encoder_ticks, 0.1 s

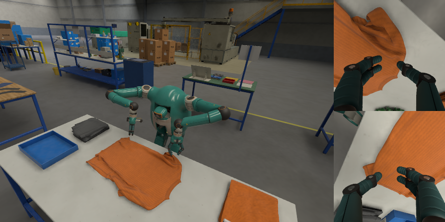R joints 84 61 -70 132 77 -89 51, 369 -146 131, 17 -3 -99, 77 63 11, 32, tips 0 -25 145, 12 24 147, -12 24 147. L joints 92 87 -90 134 80 -69 11, 365 273 113, 15 2 -99, -51 86 -6, 32, tips 0 25 146, 12 -24 147, -12 -24 147. Torso joints 472. Base. Camera 1189 656 909, -78 -44 -45, -52 86 5
3009,2740,1251,3549,2928,1035,2624,32,0,-25,145,12,24,147,-12,24,147,3089,3036,1025,3577,2953,1268,2171,32,0,25,146,12,-24,147,-12,-24,147,472,0,0,2048

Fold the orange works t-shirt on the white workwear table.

2987,2761,1256,3549,2931,1039,2690,32,0,-25,145,12,24,146,-12,24,147,3080,3020,1026,3586,2943,1264,2253,32,0,26,146,12,-25,147,-12,-24,147,472,0,0,2048
